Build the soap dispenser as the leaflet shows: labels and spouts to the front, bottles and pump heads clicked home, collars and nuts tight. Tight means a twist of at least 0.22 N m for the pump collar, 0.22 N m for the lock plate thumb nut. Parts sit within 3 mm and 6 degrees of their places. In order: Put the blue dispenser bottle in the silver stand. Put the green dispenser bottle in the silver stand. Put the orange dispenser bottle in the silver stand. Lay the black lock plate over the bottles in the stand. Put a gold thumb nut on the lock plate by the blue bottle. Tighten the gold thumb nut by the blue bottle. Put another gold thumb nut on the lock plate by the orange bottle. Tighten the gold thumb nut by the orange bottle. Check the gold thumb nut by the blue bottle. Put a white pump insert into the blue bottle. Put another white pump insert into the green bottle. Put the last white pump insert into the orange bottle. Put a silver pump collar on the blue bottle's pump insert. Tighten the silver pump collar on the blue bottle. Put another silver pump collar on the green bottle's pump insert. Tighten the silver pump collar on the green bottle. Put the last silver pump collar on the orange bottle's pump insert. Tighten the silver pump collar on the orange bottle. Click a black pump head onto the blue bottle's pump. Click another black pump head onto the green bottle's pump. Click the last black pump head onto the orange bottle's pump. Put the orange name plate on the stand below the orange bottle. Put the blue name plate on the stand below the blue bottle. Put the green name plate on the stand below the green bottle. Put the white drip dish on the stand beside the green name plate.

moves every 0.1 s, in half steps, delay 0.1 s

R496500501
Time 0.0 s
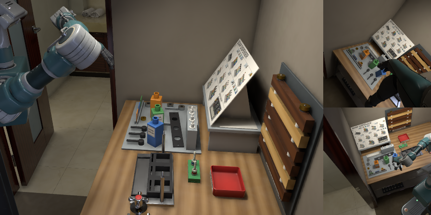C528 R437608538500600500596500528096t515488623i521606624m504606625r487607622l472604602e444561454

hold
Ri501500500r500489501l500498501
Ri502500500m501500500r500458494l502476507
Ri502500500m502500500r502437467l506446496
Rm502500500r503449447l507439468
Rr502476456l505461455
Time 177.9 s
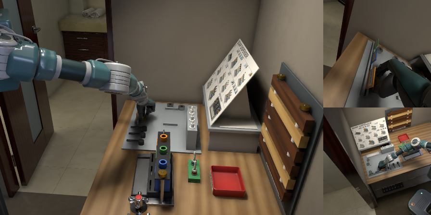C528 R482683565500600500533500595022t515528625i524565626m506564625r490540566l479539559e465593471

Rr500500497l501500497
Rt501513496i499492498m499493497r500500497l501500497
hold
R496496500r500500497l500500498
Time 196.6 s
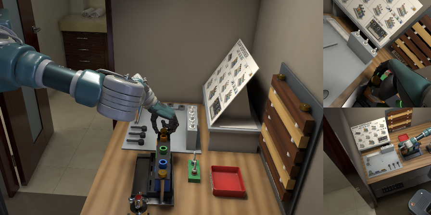C528 R506655492499600498593501537033t515523624i524570625m506570625r490540566l478539560e476576404

R498498501503426501500t500503500i500495500m500495500
R499494503504470499500t500503500i499500500m499500500
Rt500501500i500499500m500499500
R496498501500502500500t501508498i499497499m500496498r500501498l501500498
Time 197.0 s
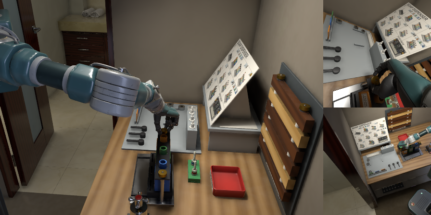C528 R506655492500600499569501573023t515528624i524567625m506566625r490540566l478539560e476571400

R496500501500538500500t501509498i500495499m500495498r500500497
R496500501500582500500i499495499m500495498l501500497
R497498503500606500500t502511497i499494498m500494498r500500497e512538553
R497498503499614498500t503513496i499493498m500493498r500500497l500500497
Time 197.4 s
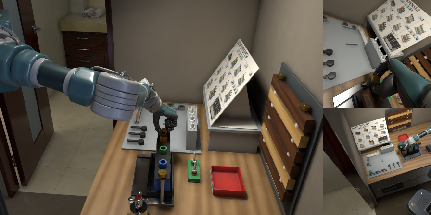C528 R506655492499600499591501541020t514531624i524566625m506565625r490540563l479539557e477577406

R497498503499614498500t503515496i499492498r500500497
R497498503499614498500t503514496i499494499e508538593
R499498503499614498500t501506499i499497500m500497499r500501500l501500500
R499498503499612498500t500499500i500501500m500501500r500500502l500500502e497532589
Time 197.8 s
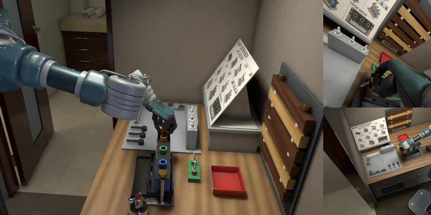C528 R506655493499600500595501470019t514531624i524565625m507565625r491540560l479539555e479583420

R496498501498576501500t501499500
R496498501498532501500t501498500i500502500m500502500l500500501
Rt501498500i500503500m500502500
R496498500499498498500t501496500i500504500m500503500
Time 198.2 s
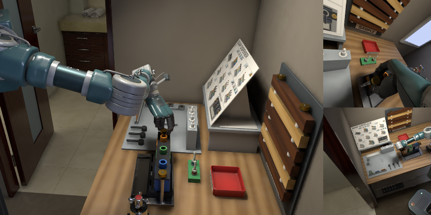C528 R506654493500600500565500424024t513528624i524567625m507567625r491540562l479539556e478588432

R498500501500462500500i500502500
R500500500500418500500t501497500m500502500r500500501l500500501
R499498498500394500500t501498500i500501500r500500502l500500502e504464419
R495498498500388500500t501498500m500501500
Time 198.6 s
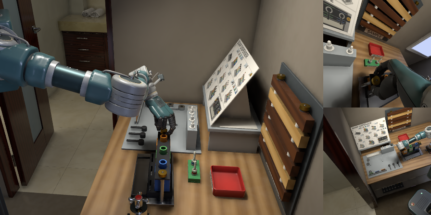C528 R507655493500600500584500446030t514525624i524570625m507570625r491540562l479539556e479585426

R496498500500388500500r499500502l500500502e492462411
R496500501500388500500t500501500i500498500m500498500r499500502l500500502
R496498501500388500500t500504500i500495500m500495500e485464427
R496498501503390501500e490450444
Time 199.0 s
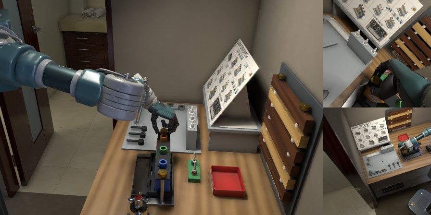C528 R506655492499600499596501526032t515523624i524571625m507570625r490540565l479539559e477578407

R500496500503426501500t500504500i500495500m500495500
R501496502502470499500t500503500i500495500m499500500
Rt500503501i500499500m500501500
R496498501502502499500t500501500i500499500m500498500
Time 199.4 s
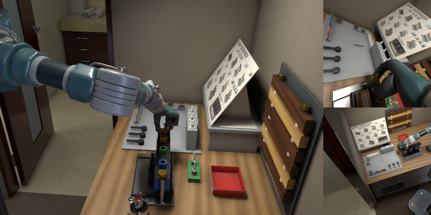C528 R506655492500600499569501573023t515527624i524565626m507566626r490540566l478539560e476570400

R496500500500538500500t501510497i499495498m500493498r500501499l501500498
R496500501500582500500t502518494i498490497m499489496r500500497
R497500503500606500500t503520493i498488496m499488495l501500497
R497500503499614498500r500500497e515536573
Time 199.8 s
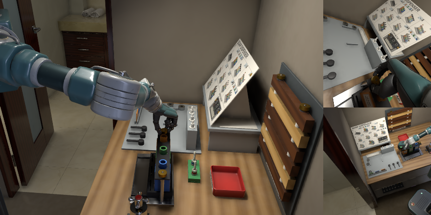C528 R506655492499600499591501541020t514530624i524564625m506564625r490540564l479539558e477577406

R499498503499614498500t503520494i498488497m500489496r500500497l501500497
R497498503499614498500t503517495i498490497m500491497l500500498
R496498501499614498500t501508498i499496499m500496499r500500501l501500500e501536594
R496498501498612501500t501500500i500501500m500501500l500500502
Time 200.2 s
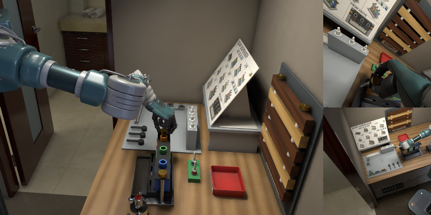C528 R506655493500600500595500470019t514529624i524564625m506563625r490540561l479539555e478583420

R496498501498576501500t500499500i500502500m500501500
R496500501497532499500t501499500i500502500m500502500
R496500500t501498499i500502499m500501499
R496498500500500500500t501496500i500504500m500504500
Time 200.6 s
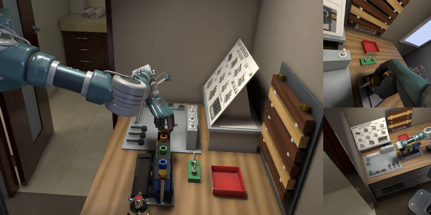C528 R507655493500600499565499424024t513527624i524566625m506566626r490540563l479539557e478588432

Rt501495500i500504500m500505500r500500502l500500501
R499498503500496500500t501497500l500500502
R499500503500462500500t500498500i500502500r500500502
R496500501500418500500r500500502e507472440
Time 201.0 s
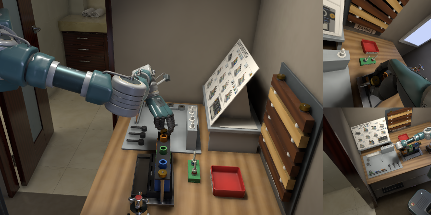C528 R506654493500600499566500425032t515523624i524570625m506571625r490540564l478539558e478588432

R497498497500394500500
R497496497500388500500t500500501e499460408
R497498499500388500500
R496498501500388500500i500499500m500498500e486464413
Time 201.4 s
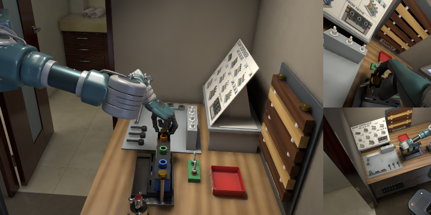C528 R506655492500600499599500485034t515522624i524571625m506571625r490540566l478539559e478581416

R496498501503388501500t500506500i500493500m500495500
R496498501503390501500i500496500m500495500e489450442
R500498500502426499500t500506500i500495500m500495500
R501496502502470499500t500505500i500501500m500500499
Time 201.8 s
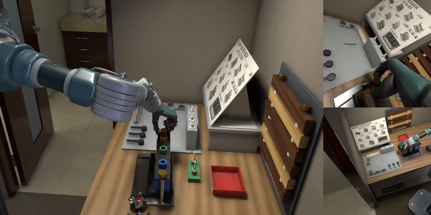C528 R506655492499600498578502563026t515526625i524567625m506568626r490540566l478539559e476573401

Rt501504499i500498500m500498499
R496498501500502500500t501512496i499494498m500495498r500501498l500500499
R498500501500538500500t502520493i499490497m500490497r500500497l501500497
R499500503500582500500t502521492i499490497m500490496
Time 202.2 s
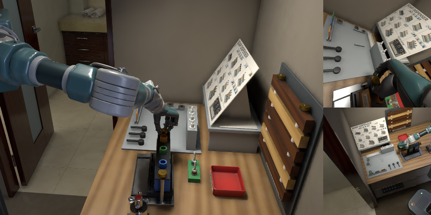C528 R506655492500600499569501572022t515529624i524566625m506566625r490540566l478539559e476571400

R499498503500606500500t503521493i498490497m499489496r500500497
R499498503499612498500m499489496r500500497l501500498e514540576
R499498503499614498500l500500498
R498498501499614498500t502518494i499492498m500491497r500500498e509530593
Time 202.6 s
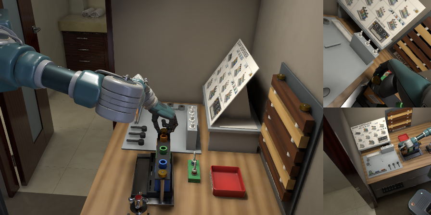C528 R506655493499600500600501500019t515530624i523564625m506565625r490540561l479539555e478582415

R498498501499612498500t501508498i500497499m500496499r500501500l500500501
R498498501497610499500t500499500i500501500m500501500r500500501
R496498500498576501500m500501500
Rt501499500i500502500m500502500r500500501
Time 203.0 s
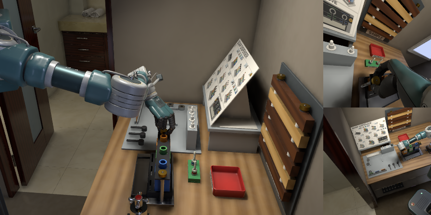C528 R507655493500600500569500428022t514529624i524565625m506567625r490540561l479539556e478588432

Rt500498500i500502500m500501500
R496498500500496500500t500495500i500505500m500504500
R498500501500462500500t500494500i500506500m500503500r500500502l500500502e505482474
R499500503500418500500i500504500
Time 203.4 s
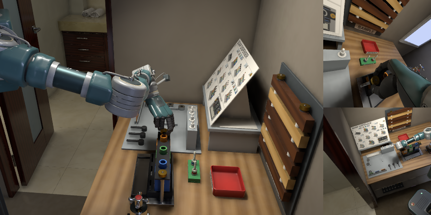C528 R506655493500600499566500425027t515527624i524568625m506569625r490540562l479539556e478589432

R497498499500394500500i500501500m500501500r500500502
R497498497500388500500r500500502l500500502e498464409
R497498499500388500500
R496498501500388500500t500502500m500498500r500500502e487464415
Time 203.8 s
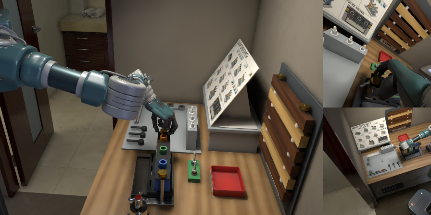C528 R506655492499600499600501495034t515522624i524571625m506571625r491540565l479539559e478580412

R496498501502388499500t500507500i500494500m500495500
R496498501503390501500t500510500i500491500e490452444
R500496500502424499500t500504500i500494500m500495500
Rt500503500i500502500m501500500
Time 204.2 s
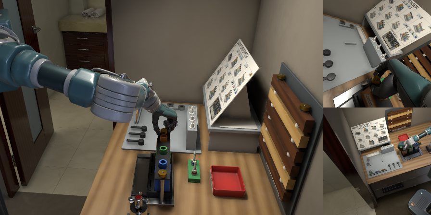C528 R506655492499600498578502563025t515528624i524567625m506568625r491540566l479539559e476573401

R498498501502494499500t500505499i499498500m500498499r500500499
R496498501501502502500t501514496i499493499m500494498r500500497l500500498
R496500501501538502500t501517495i499491498m499492497l501500497
R499500503500582500500t501514496r500500497
